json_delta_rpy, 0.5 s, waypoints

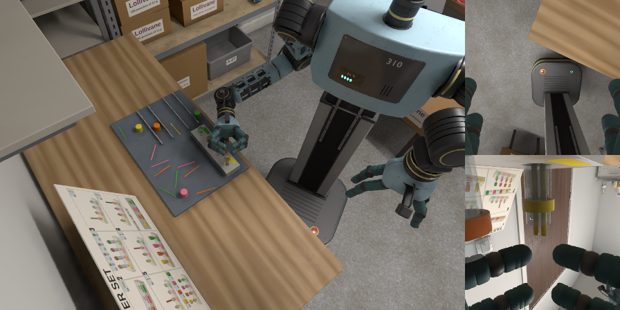R 348 -274 111, 85 53 0, -53 85 0, 14, tips 19 -15 109, 19 15 109, -19 15 109, -19 -15 109. L 434 127 370, 0 0 -100, 0 -100 0, 112, tips 19 66 131, 19 -66 131, -19 -66 131, -19 66 131. Base. Camera 830 -38 965, -48 -22 -85, -48 88 4

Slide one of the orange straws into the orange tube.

{"right": {"position": {"x": 0.1, "y": -0.7, "z": 3.6}, "thumb": {"thumb_x": 0.0, "thumb_y": -0.4, "thumb_z": 0.4}, "index": {"index_x": 0.0, "index_y": 0.9, "index_z": -0.2}, "middle": {"middle_x": 0.0, "middle_y": 0.3, "middle_z": -0.1}, "ring": {"ring_x": 0.0, "ring_y": -0.3, "ring_z": -0.1}}, "left": {"position": {"x": 0.0, "y": -0.7, "z": 0.1}, "rotation": {"roll": 0.0, "pitch": -0.1, "yaw": 0.0}}}
